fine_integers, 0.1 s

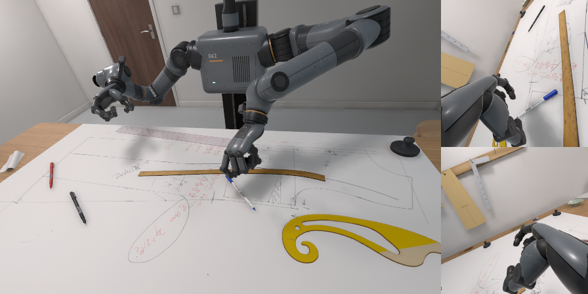R 519 -277 198, 47 74 -48, 86 -49 9, 26, tips 17 16 109, 26 74 109, 6 44 75, -13 40 67. L 596 127 69, 25 21 -95, -80 59 -8, 26, tips 17 -16 109, 26 -73 109, 6 -44 75, -13 -40 67. Camera 993 204 475, -75 -26 -60, -24 96 -11
51858,-27651,19787,-20213,-12458,-12713,2631,1720,1611,10872,2644,7384,10890,560,4398,7487,-1306,3979,6686,59617,12730,6931,-12810,25079,1053,2610,1722,-1610,10873,2641,-7350,10891,560,-4391,7484,-1310,-4017,6678

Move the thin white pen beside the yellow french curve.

51835,-27635,19810,-20199,-12464,-12716,2307,1721,1819,10884,2593,6670,10696,560,4398,7381,-1298,4029,6580,60789,12542,5599,-12828,25162,1117,2283,1723,-1818,10885,2589,-6633,10697,560,-4390,7379,-1301,-4018,6573
